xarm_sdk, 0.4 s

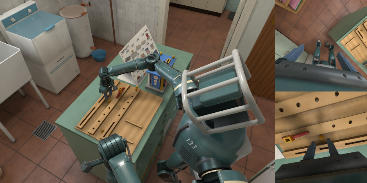R 490 -497 79, 0 0 -100, 51 86 0, 38. L 391 145 400, 0 0 -100, 0 -100 0, 110. Base. Camera 331 391 1108, -3 -66 -75, -100 5 -1
right.set_servo_cartesian([489.7, -496.5, 78.8, 180.0, -0.2, 149.4])
right.set_gripper_position(290)
left.set_servo_cartesian([391.0, 144.7, 400.3, 180.0, -0.1, 0.1])
left.set_gripper_position(850)
base.move(0.0, 0.0, 0.0)

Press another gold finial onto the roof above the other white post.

right.set_servo_cartesian([492.7, -494.9, 64.9, 180.1, -0.2, 149.3])
left.set_servo_cartesian([391.0, 144.7, 400.2, 180.0, -0.1, 0.1])
base.move(0.0, -0.1, 0.0)
